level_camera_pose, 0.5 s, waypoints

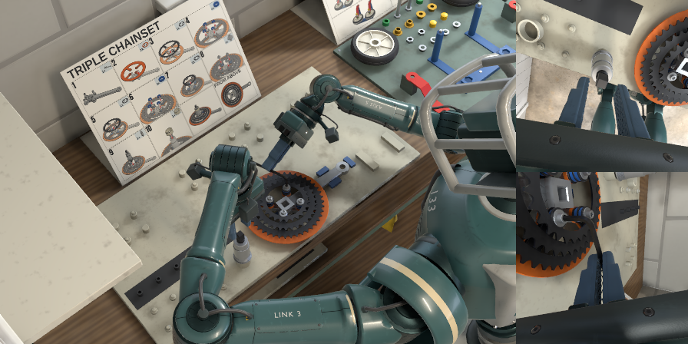R -26 1259 924, -61 48 -63, -25 -87 -42, 4. L -87 1191 727, 0 100 0, 69 0 73, 30. Base. Camera 1347, -3 81 58, 100 4 0
R493815481439548437475413458004 L478798432500600500569500573030 B500500500

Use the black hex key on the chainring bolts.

R495815483425548455464413466000
